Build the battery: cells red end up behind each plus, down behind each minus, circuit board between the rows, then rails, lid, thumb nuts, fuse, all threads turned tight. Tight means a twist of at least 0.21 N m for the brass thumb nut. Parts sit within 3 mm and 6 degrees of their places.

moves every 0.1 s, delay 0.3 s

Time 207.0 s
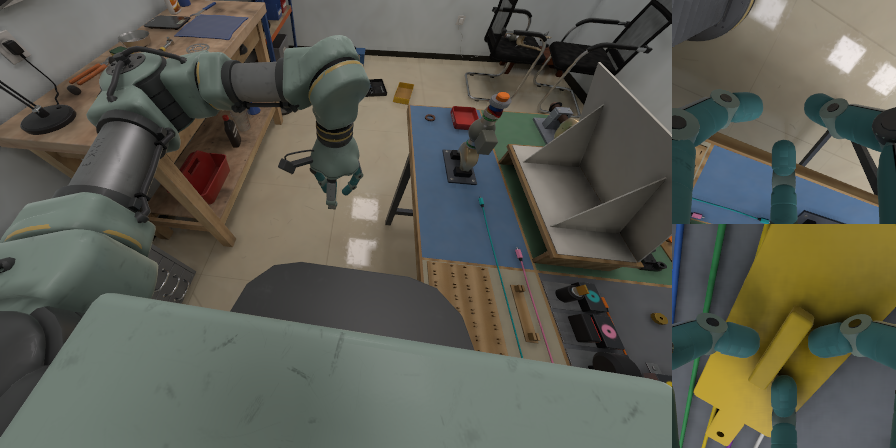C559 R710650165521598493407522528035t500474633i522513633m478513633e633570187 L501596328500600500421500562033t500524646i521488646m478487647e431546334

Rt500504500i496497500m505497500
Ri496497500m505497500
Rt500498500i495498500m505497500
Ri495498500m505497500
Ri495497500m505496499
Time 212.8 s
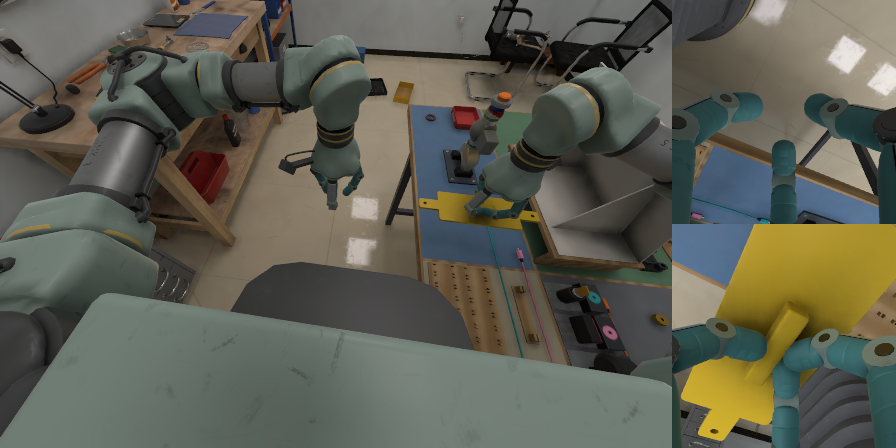C559 R581602319500600500485500401008t500479632i506505632m494505633e634554273 L501596327500600500421500562033t500524646i521488646m478487647e432546332

B500500499
B500501495
B501503488
B502504480
B503506473
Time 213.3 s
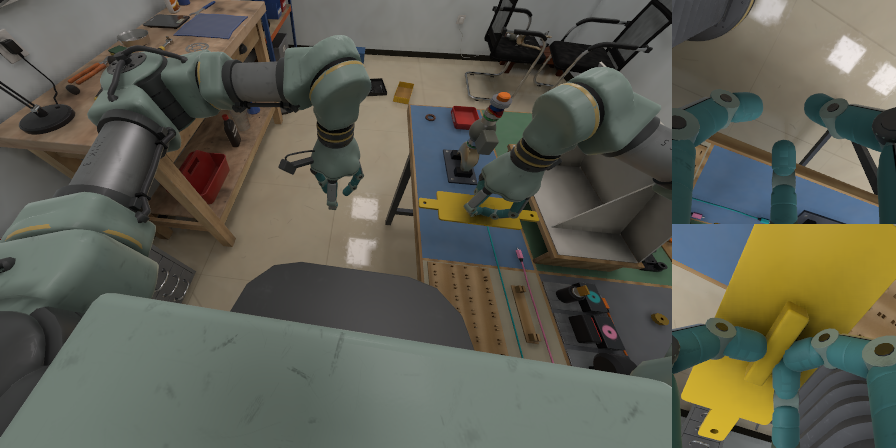C559 R581602319500600500485500401008t500479632i506505632m494505633e634554273 L501596327500600500421500562033t500524646i521488646m478487647e432546333

B503507467
B504509460
B505510453
B506511447
B506512441
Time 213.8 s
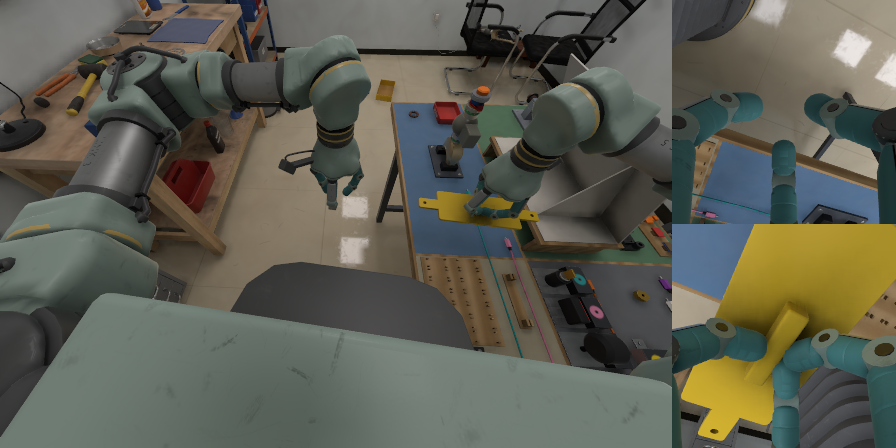C559 R581602319500600500485500401008t500479632i506505632m494505633e633554275 L501596327500600500421500562033t500524646i521488646m478487647e430546331

B507513436
B507514431
B508515427
B508516423
B509517419
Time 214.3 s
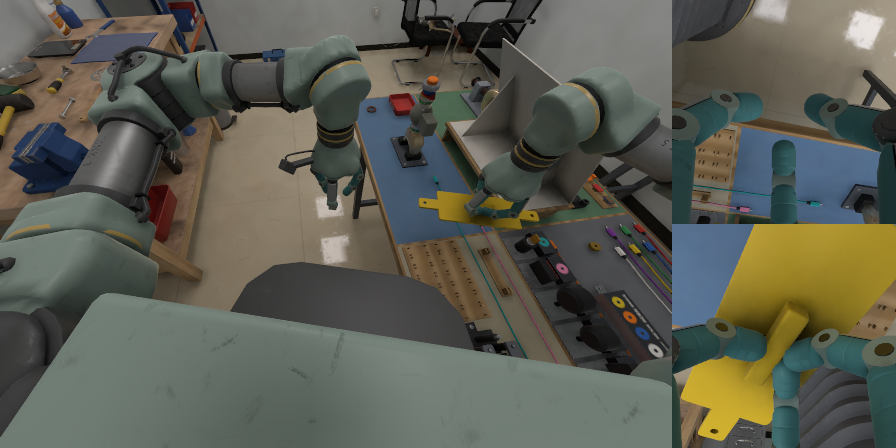C559 R581602319500600500485500401008t500479632i506505632m494505633e634554273 L501596327500600500421500562033t500524646i521488646m478487647e432546333

B509517416
B509518414
B509518413
B509518412
B510518412
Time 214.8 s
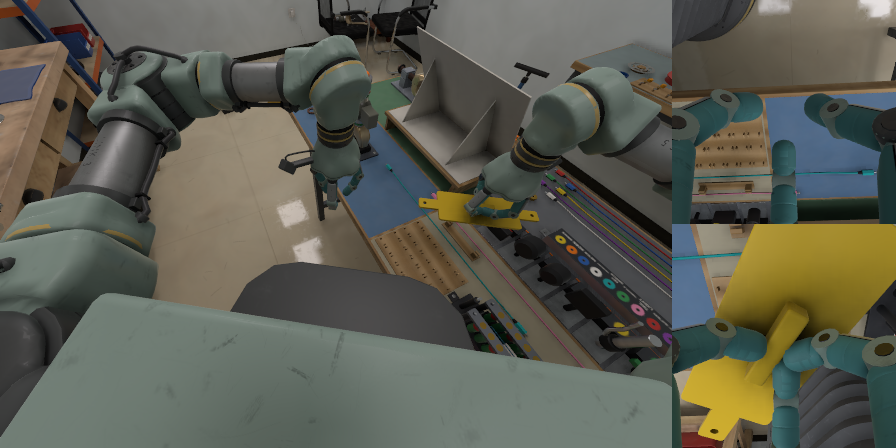C559 R581602319500600500485500401008t500479632i506505632m494505633e634554273 L501596327500600500421500562033t500524646i521488646m478487647e432546333

B510518412
B510518413
B509517415
B509517417
B508516419
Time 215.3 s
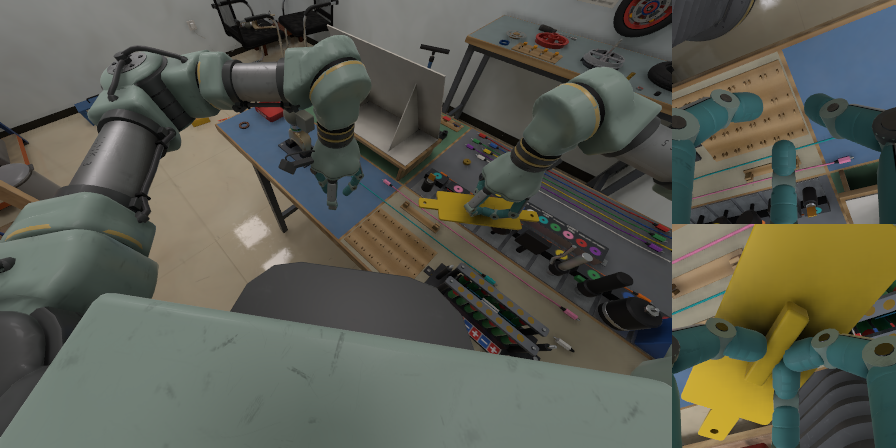C559 R581602319500600500485500401008t500479632i506505632m494505633e634554273 L501596327500600500421500562033t500524646i521488646m478487647e432546333

B508516422
B508515427
B507515431
B507513436
B506512441
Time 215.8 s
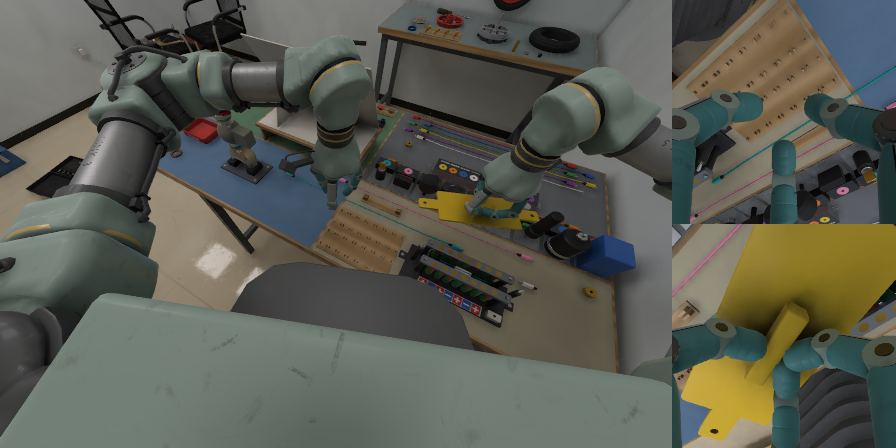C559 R581602319500600500485500401008t500479632i506505632m494505633e634554274 L501596327500600500421500562033t500524646i521488646m478487647e432546333

B506511447
B504510453
B504509460
B503507466
B503506473
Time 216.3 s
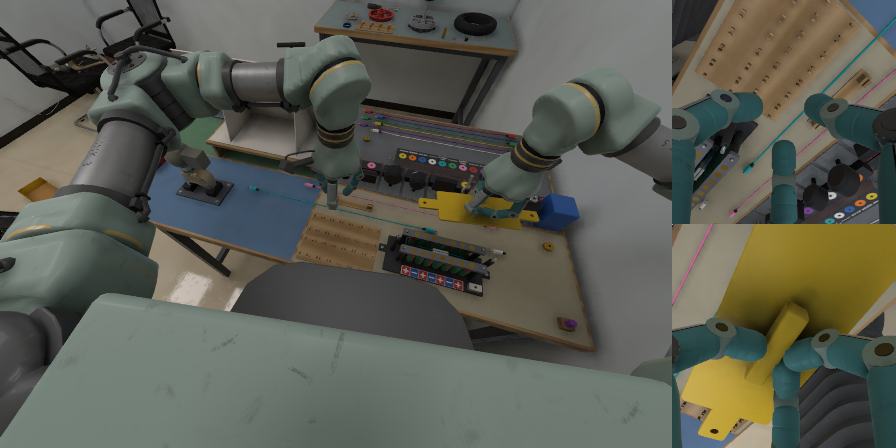C559 R581602319500600500485500401008t500479632i506505632m494505633e633554275 L501596327500600500421500562033t500524646i521488646m478487647e430546331

B502504480
B501503488
hold
hold
hold
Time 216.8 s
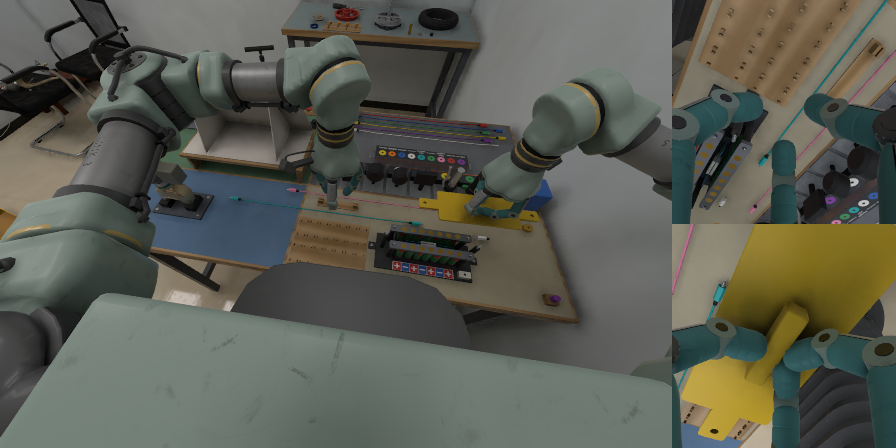C559 R581602319500600500485500401008t500479632i506505632m494505633e634554273 L501596327500600500421500562033t500524646i521488646m478487647e432545333

R491507506
R483516515
R473526524500501499500
R469530528
R473526524
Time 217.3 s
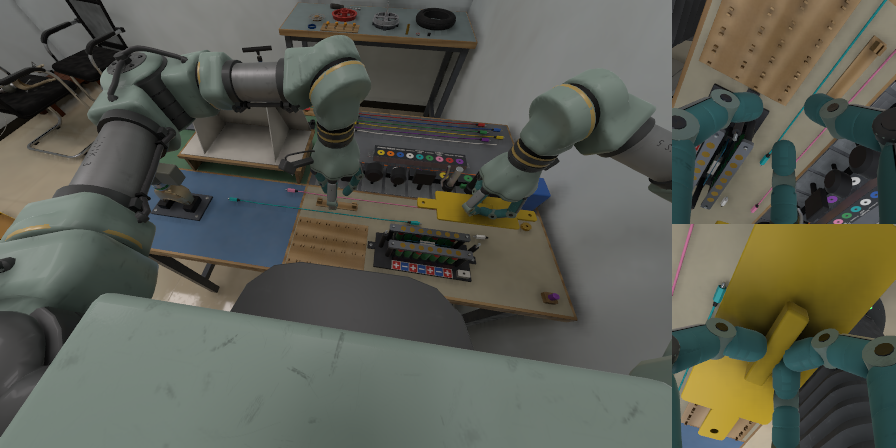C559 R579604321500600500485500401008t500479632i506505632m494505633e632556277 L501596327500600500421500562033t500524646i521488646m478487647e432546333

R481518516500501500500
R490508507
hold
hold
R500498499501500500500
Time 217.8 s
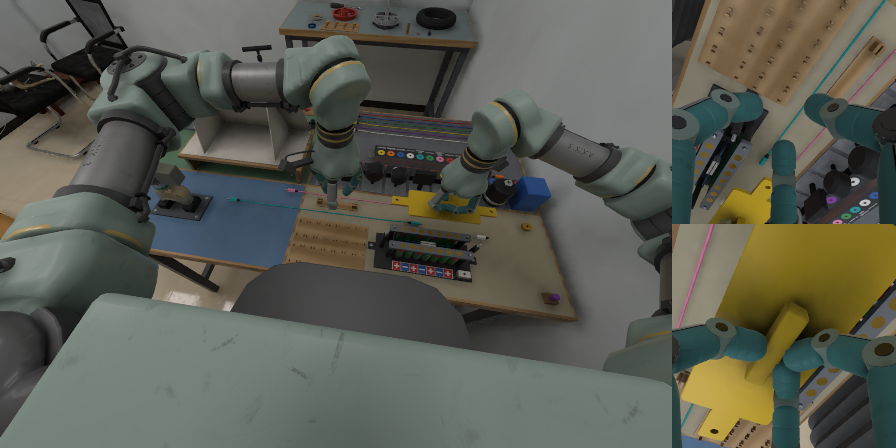C559 R569615331500600499483499401008t500479632i506505632m494505633e623563286 L501596327500600500421500562033t500524646i521488646m478487647e432545332

R499498499
R499498499
R498498497
R496501489
R493504479499500500500
R489507468498500500500
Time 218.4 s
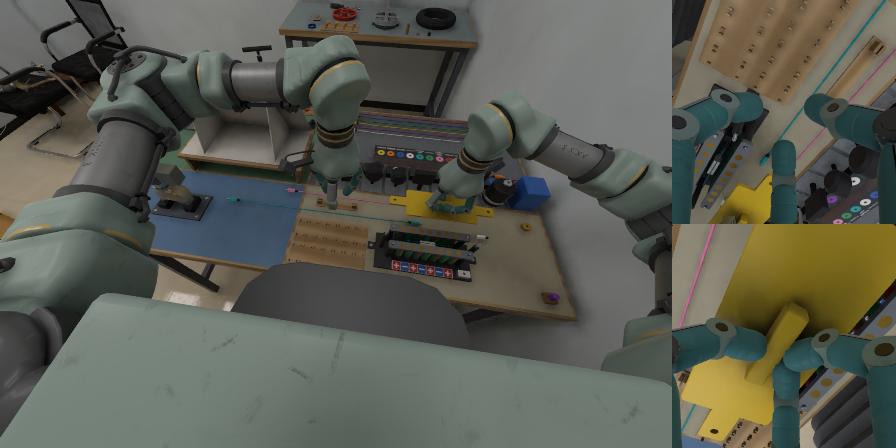C559 R569615331500600500483500401008t500479632i506505632m494505633e623563286 L501596327500600500421500562033t500524646i521488646m478487647e432546333

R487508462
R487509464498500500500
R490509471
R494510483
R497509492
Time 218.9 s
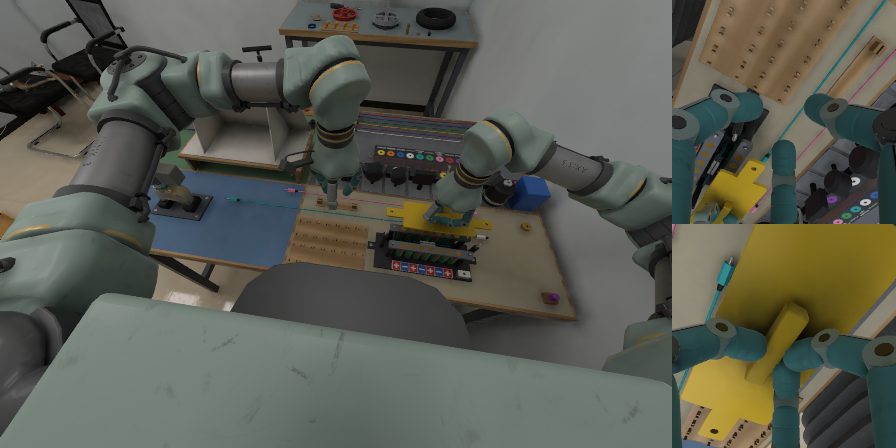C559 R565618321500600499483499401008t500479632i506505632m494505633e624566284 L501596327500600500421500562033t500524646i521488646m478487647e432546333

R498506497
R499502499
R499501500
R499501500
R499502499
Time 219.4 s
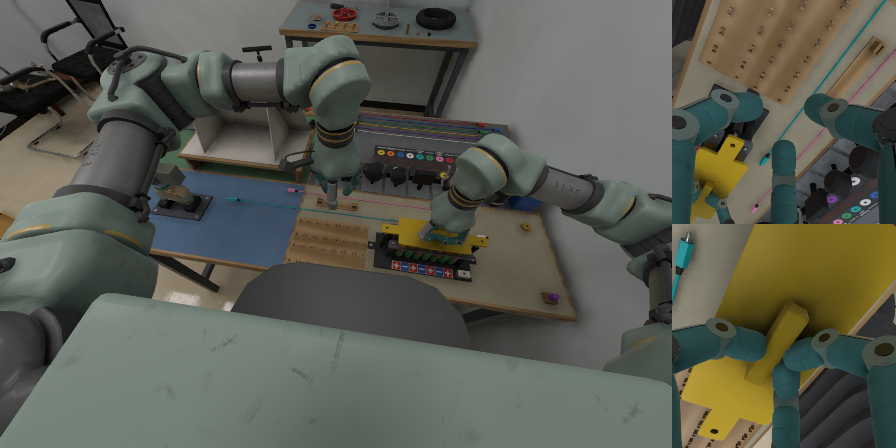C559 R563623313500600497483497401008t500479632i506505632m494505633e624570282 L501596327500600500421500562033t500524646i521488646m478487647e432546333

R498501499
hold
R499500498
R500500498
R501500498
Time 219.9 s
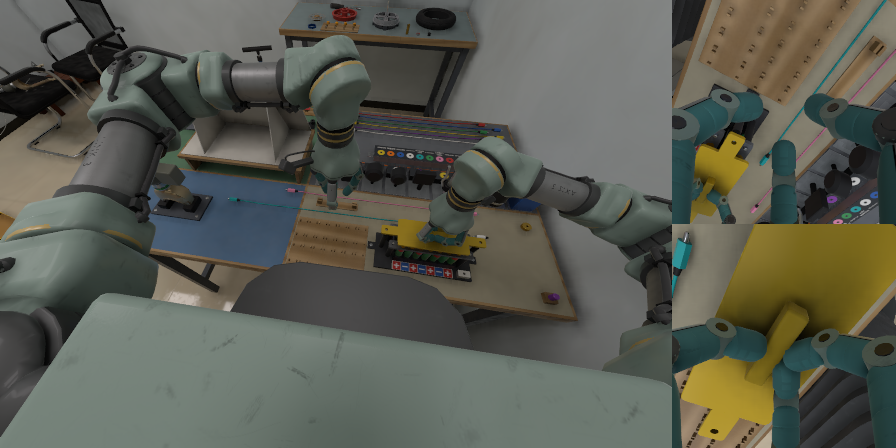C559 R563624314500600497483497401008t500479632i506505632m494505633e624570282 L501596327500600500421500562033t500524646i521488646m478487647e432546333

R501501499
R500501500
R499502500
R498503500
R498506499
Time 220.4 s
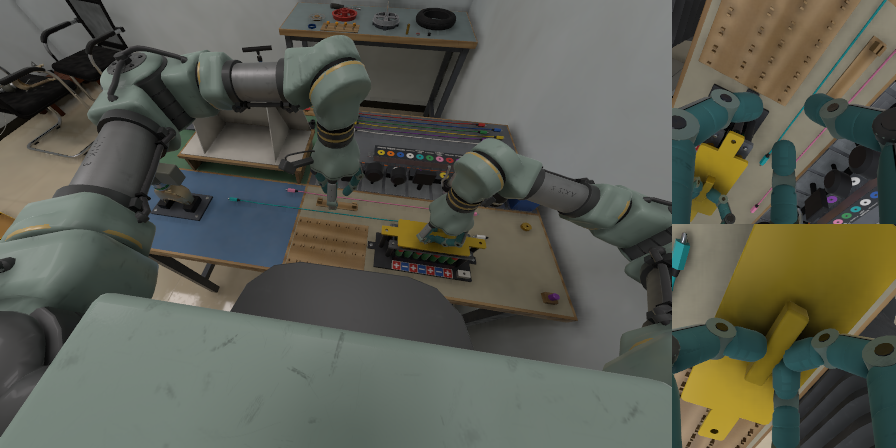C559 R563625313500600497483497401008t500479632i506505632m494505633e624570282 L501596327500600500421500562033t500524646i521488646m478487647e432546333

R499507499
R499506499
R499503499
hold
hold
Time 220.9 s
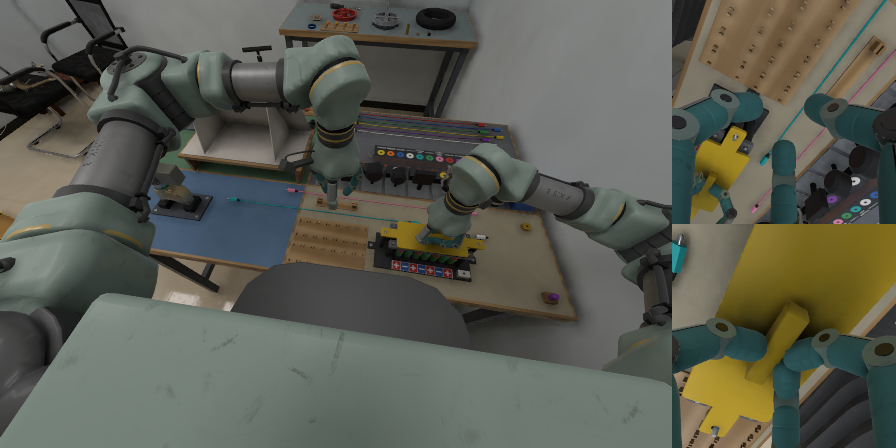C559 R563627314500600497483498401008t500480632i506505632m494505633e624572282 L501596327500600500421500562033t500524646i521488646m478487647e432546333

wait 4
R499499498
hold
hold
hold
Rt500504498i496497496m504496496 L491502509
Rt500501500i499500500m501500500 L481505521
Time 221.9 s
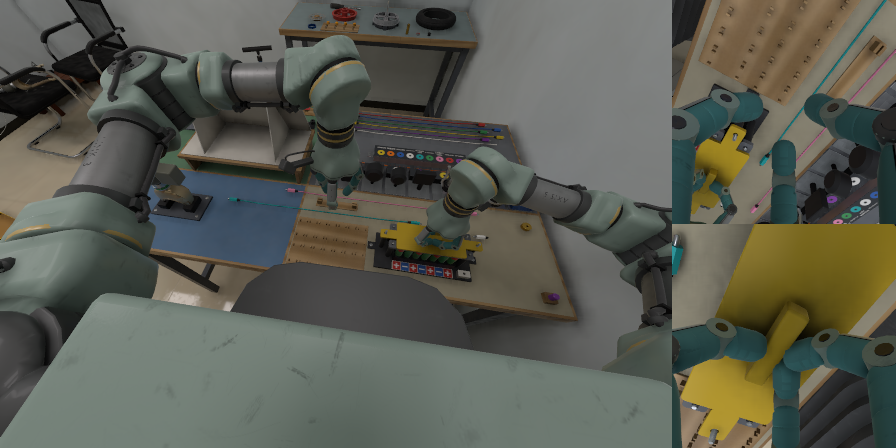C559 R563629313500600497483498401008t500480632i506505632m494505633e624573281 L501596327500600500421500562033t500524646i521488646m478487647e432546333

Rt500498500i501501500m499501500 L469508536
Rt500497500i502501500m498501500 L463510542
Rt500496500i504502500m497502500 L465509540
R499498499t500494501i509504500m491504500 L473508532
R500495499t500497500i510504500m490504500 L484504519
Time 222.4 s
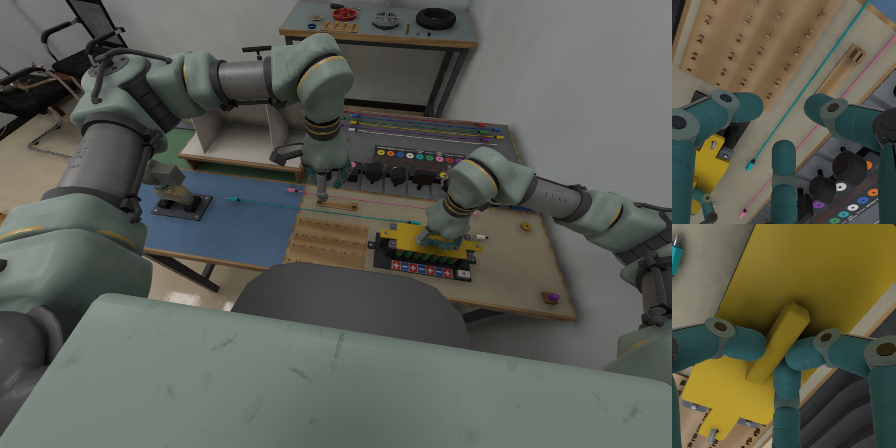C559 R563628313500600497483497401012t500478632i507506633m493506633e624573281 L492599338500600500421500562033t500524646i521488646m478487647e423546331

R500490499t500501500 L493501508
R500479499t500505500
R498467498t500505500
R495453496m499500500
R491442494
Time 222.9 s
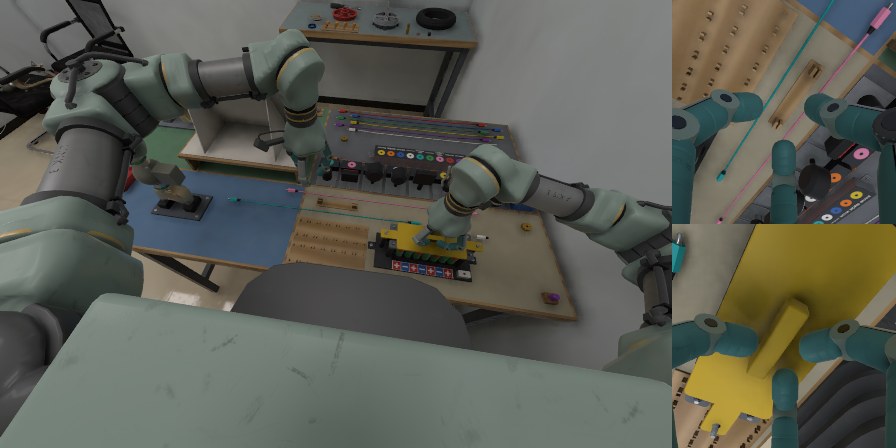C559 R563625313500600497483498401027t500475632i517511632m483510633e624571282 L485602347500600500421500562033t500524646i521488646m478487647e417546329

R486435491501500500500t500501500
R483433489502500500500t500496500i504502500m496502500
R484441489t500495500i505502500m495503500e488470518
R487452490
R492470493500500500500
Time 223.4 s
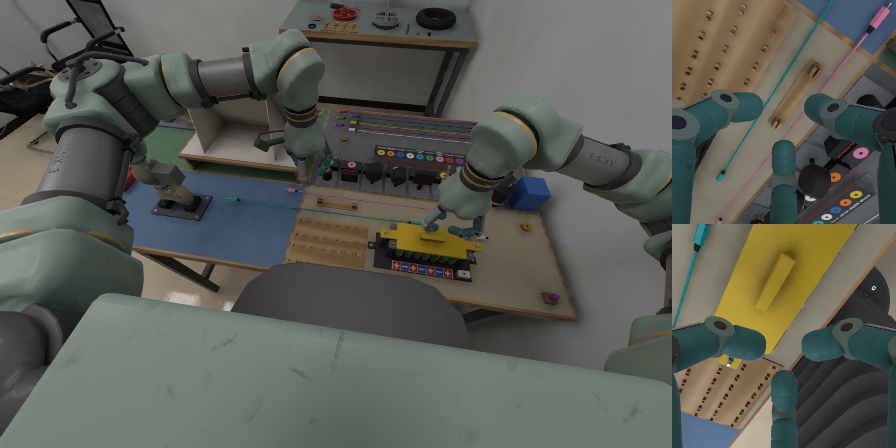C559 R559600311500600499483499401027t500478633i518511633m482511633e623556288 L485602347500600500421500562033t500524646i521488646m478487647e417546329

R496483496i501501500
hold
hold
hold
R499499499
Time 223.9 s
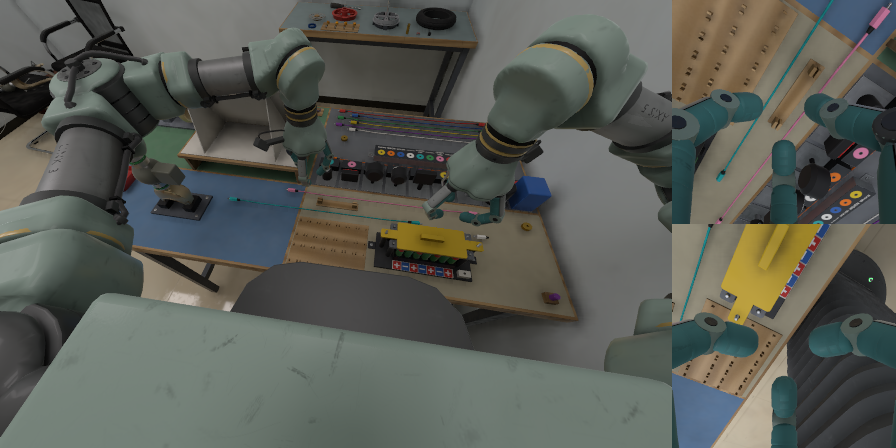C559 R555586308500600500483500401037t500473632i523513633m477513633e620548292 L485601347500600500421500562033t500524646i521488646m478487647e417546329

hold
B500500501
B500499508
B500498518
B500497528
B500497537
B500496546
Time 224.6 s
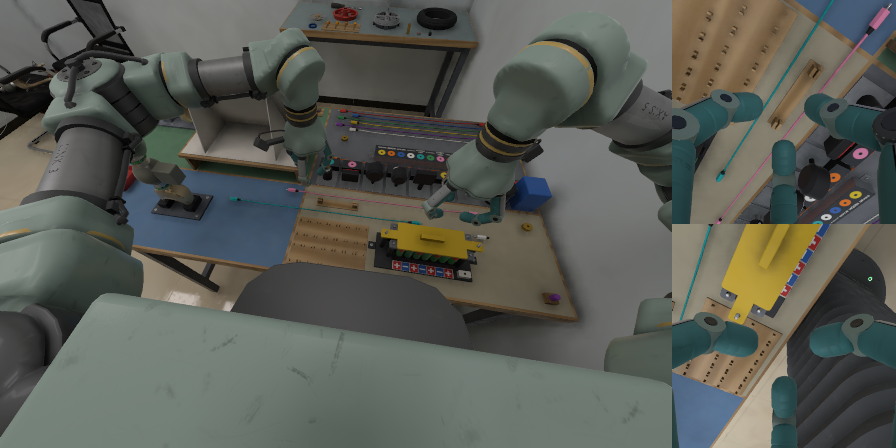C559 R555586308500600500483500401037t500473632i523513633m477513633e619548292 L485601347500600500421500562033t500524646i521488646m478487647e417546329

B500495555
B500494562
B500493568
B500493574
B500492578
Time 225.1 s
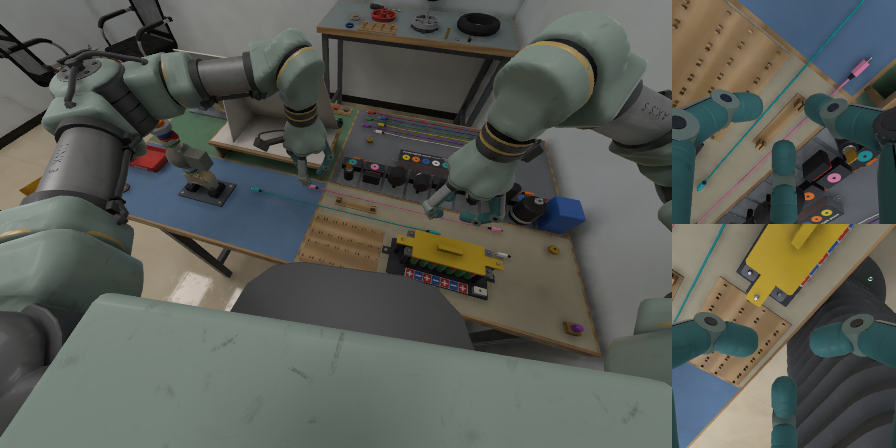C559 R555586308500600500483500401037t500473632i523513633m477513633e618548295 L485601347500600500421500562033t500524646i521488646m478487647e415546327

B500492581
L499499499 B500492584
B501492585
B501492585
B500492583
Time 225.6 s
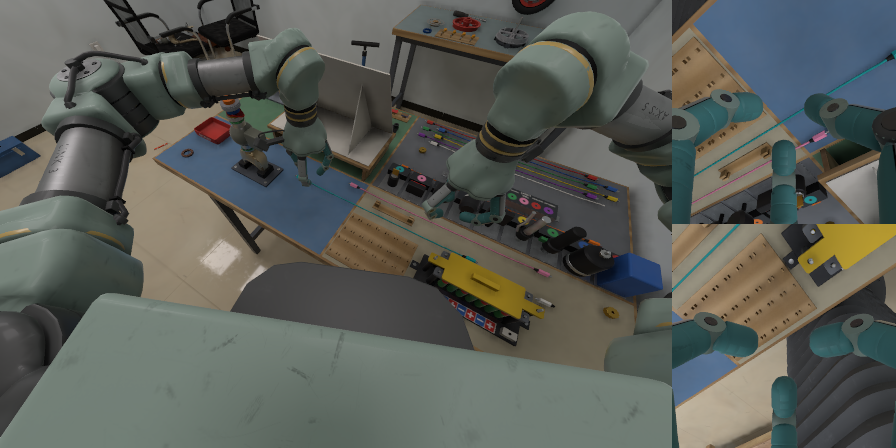C559 R555586308500600500483500401037t500473632i523513633m477513633e619548292 L485601347500600500421500562033t500524646i521488646m478487647e417546329

R500499499 B500492581
B500493577
B500493572
B500494566
B500494560
